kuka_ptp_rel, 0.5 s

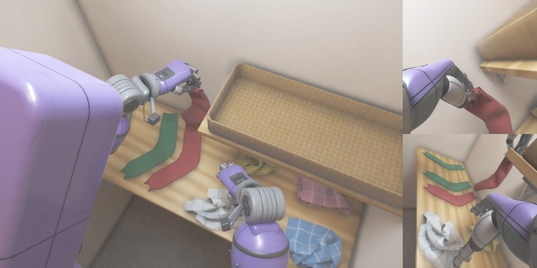R joints 23 20 -6 128 44 -97 -21, 380 -131 963, 0 0 -100, 65 76 0, 96, tips 15 -12 123, 21 106 124, 4 107 125, -13 107 122. L joints 46 13 -19 113 20 -71 8, 570 67 1093, 44 -17 -88, -82 32 -47, 0, tips 16 -46 121, 21 -58 126, 4 -55 124, -12 -51 122. Torso joints 505. Base. Camera 132 -212 1748, 42 26 -87, 44 -90 -5

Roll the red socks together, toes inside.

; hold
